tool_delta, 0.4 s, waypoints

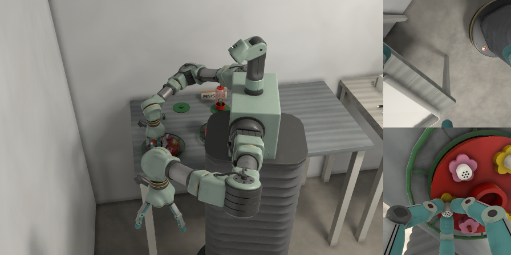R -185 1293 1527, 7 100 1, 88 -6 47, 12, tips 0 -13 147, 12 7 147, -13 7 147. L -114 1036 882, 0 100 0, 11 0 99, 142, tips 0 82 147, 71 -41 147, -71 -41 147. Base. Camera 1352, -1 61 79, 100 2 0

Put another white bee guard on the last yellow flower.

R500500500500500500512t500493500i506503500m495503500 L500500500 B500500500
